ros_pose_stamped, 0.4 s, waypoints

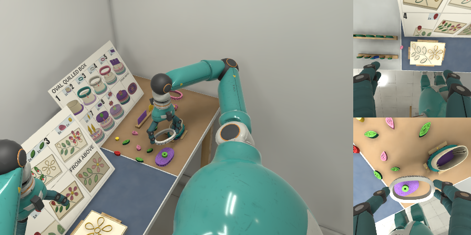R 379 -265 91, 0 -1 -100, -45 -89 1, 88, tips 0 -54 146, 12 50 147, -12 51 147. L 400 277 260, 0 0 -100, 0 -100 0, 126, tips 0 75 145, 12 -74 147, -12 -74 147. Base. Camera -52 467 915, 34 -67 -66, -89 -45 -1
right_pose: {position: {x: 0.3787, y: -0.2652, z: 0.0912}, orientation: {x: 0.973, y: -0.231, z: -0.001, w: 0.003}}
right_gripper: {position: 0.0879}
right_thumb: {thumb_x: 0.0000, thumb_y: -0.0542, thumb_z: 0.1459}
right_index: {index_x: 0.0115, index_y: 0.0505, index_z: 0.1469}
right_middle: {middle_x: -0.0115, middle_y: 0.0511, middle_z: 0.1469}
left_pose: {position: {x: 0.3996, y: 0.2772, z: 0.2604}, orientation: {x: 1.000, y: 0.000, z: 0.000, w: 0.000}}
left_gripper: {position: 0.1261}
left_thumb: {thumb_x: 0.0000, thumb_y: 0.0751, thumb_z: 0.1454}
left_index: {index_x: 0.0115, index_y: -0.0740, index_z: 0.1466}
left_middle: {middle_x: -0.0115, middle_y: -0.0740, middle_z: 0.1466}
base: {forward: 0.0000, left: 0.0000, turn_left: 0.000}

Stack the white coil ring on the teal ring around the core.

right_pose: {position: {x: 0.3865, y: -0.3735, z: 0.0857}, orientation: {x: 1.000, y: -0.003, z: -0.003, w: 0.006}}
right_gripper: {position: 0.0729}
right_thumb: {thumb_x: 0.0000, thumb_y: -0.0402, thumb_z: 0.1460}
right_index: {index_x: 0.0115, index_y: 0.0391, index_z: 0.1469}
right_middle: {middle_x: -0.0115, middle_y: 0.0397, middle_z: 0.1469}
left_pose: {position: {x: 0.3998, y: 0.2773, z: 0.2604}, orientation: {x: 1.000, y: 0.000, z: 0.000, w: 0.000}}
base: {forward: -0.0001, left: -0.0001, turn_left: 0.000}
